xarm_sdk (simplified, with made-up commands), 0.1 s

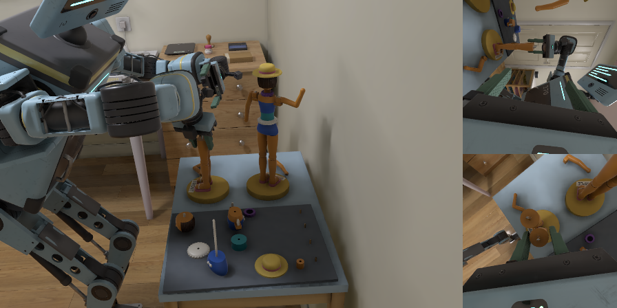R 443 -4 180, 13 40 -91, 95 -32 -1, 38. L 442 271 243, -12 -99 -6, -22 -4 97, 110. Base. Camera 595 -1066 741, -6 87 -49, 100 4 -5
right.set_servo_cartesian([443.2, -4.3, 179.7, -179.6, -24.7, 70.9])
right.set_gripper_position(296)
left.set_servo_cartesian([442.1, 270.8, 242.8, 93.7, -12.5, -7.5])
left.set_gripper_position(850)
base.move(0.0, 0.0, 0.0)

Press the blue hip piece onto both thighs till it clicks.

right.set_servo_cartesian([443.2, -5.0, 193.9, -179.6, -24.7, 70.9])
left.set_servo_cartesian([442.0, 270.6, 242.6, 93.7, -12.5, -7.5])
